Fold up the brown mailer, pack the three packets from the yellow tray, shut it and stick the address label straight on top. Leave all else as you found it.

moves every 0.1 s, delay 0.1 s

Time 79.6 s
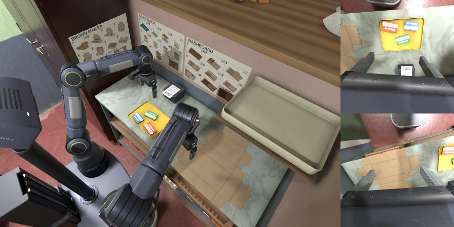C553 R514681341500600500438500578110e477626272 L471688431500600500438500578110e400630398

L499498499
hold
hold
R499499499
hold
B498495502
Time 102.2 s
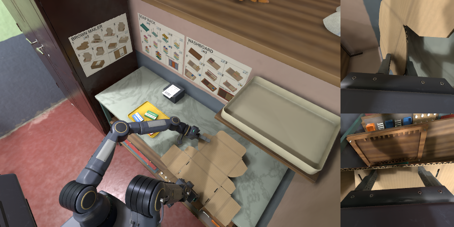C553 R530764321533589532431500572100e484640282 L559746382589528464485593535030e437707376

hold
hold
L499499499500500500497
hold
hold
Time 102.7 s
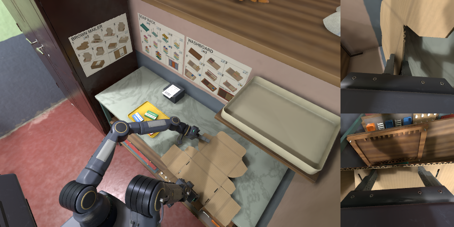C553 R530763321533589532431500572100e484640282 L559746382589528464485593534012e436707376

hold
R500499499
R502493500 L500500498501499500500
R504488503500501500500 L499501498501499499500e497508501
R508486508 L499501498500499498500e497511501
R511487512499501501500 L499501499500499498503e496508500
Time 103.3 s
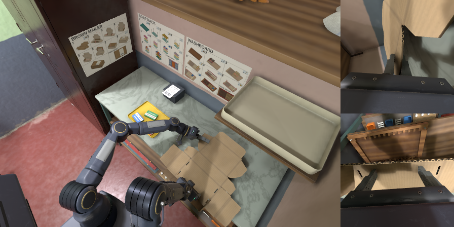C553 R531760322533589532431500572100e485638280 L558747382589527464486593535012e435708376

R516488518498501502500 L500500499500499498500e499507500
R519491522498500502500 L499501498500499497500e497507500
R517499520 L499502498500499497500
R512505515500500501500 L499501498500499498503
R507511509 L499500499501499499497
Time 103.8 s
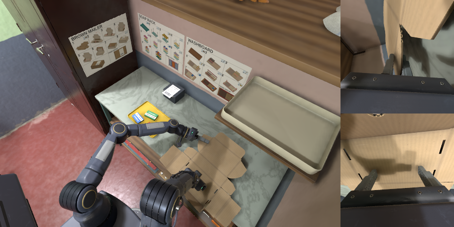C553 R539757332531590529431500573100e495638279 L558748382591523466489593534015e433712377

R505513504
R502512501
R501512500
hold
hold
